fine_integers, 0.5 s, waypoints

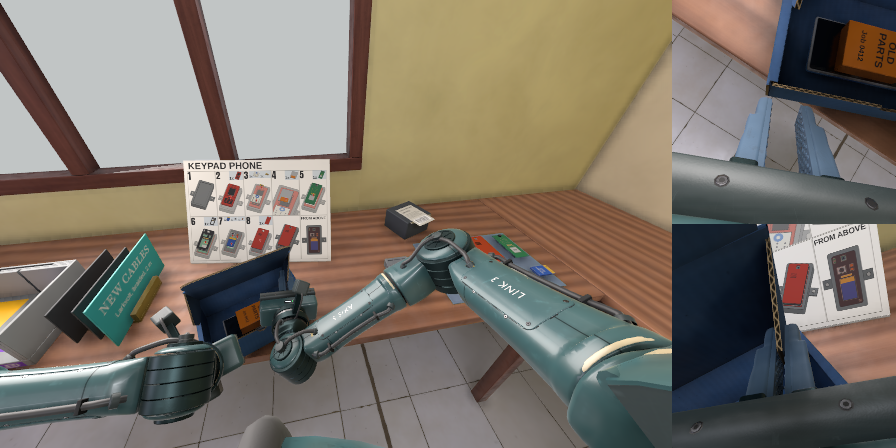R 523 -1 109, 99 0 -12, -1 -99 -12, 4. L 371 146 82, 51 16 -84, 30 -95 0, 22. Base. Head -14 35. Camera 114 -22 541, 79 -20 -58, -25 -97 0
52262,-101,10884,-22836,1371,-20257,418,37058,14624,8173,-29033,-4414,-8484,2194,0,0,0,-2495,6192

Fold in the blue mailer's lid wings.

52354,-140,10658,-23041,1332,-20442,401,39525,15543,5153,-29844,-3548,-7236,2194,13,-4,1,-2492,6193
